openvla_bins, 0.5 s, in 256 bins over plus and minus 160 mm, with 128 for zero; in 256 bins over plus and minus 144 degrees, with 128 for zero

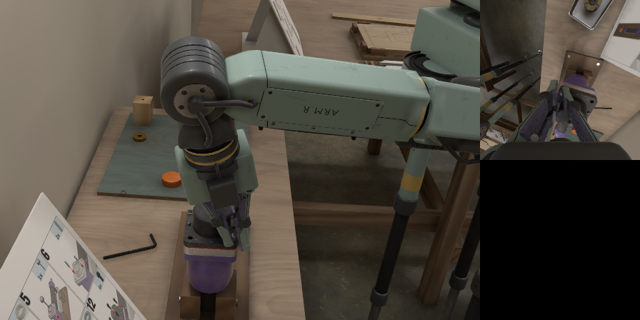R -9 94 760, 15 71 69, -96 26 -5, 7. Camera 666, 6 -85 -52

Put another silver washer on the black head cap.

128 128 128 128 128 128 14
